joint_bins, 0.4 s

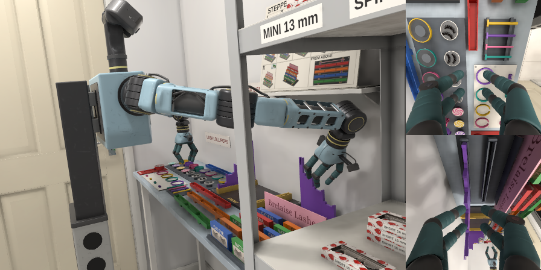R joints 71 57 -78 51 -65 85 -10, 533 -400 154, 0 51 -86, -100 0 0, 24, tips 19 -20 131, 19 20 131, -19 20 131, -19 -20 131. L joints 88 77 -109 125 -102 73 -131, 370 295 123, 0 0 -100, -100 1 0, 32, tips 19 24 131, 19 -24 131, -19 -24 131, -19 24 131. Torso joints 783. Base. Camera -145 -1118 451, 39 91 -14, 91 -41 -9

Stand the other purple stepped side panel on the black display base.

128 119 128 116 126 128 124 56 128 128 128 128 128 128 128 128 128 128 128 128 128 128 128 128 128 128 128 73 128 128 128 128 128 128 128 128 128 128 128 128 128 128 128 128
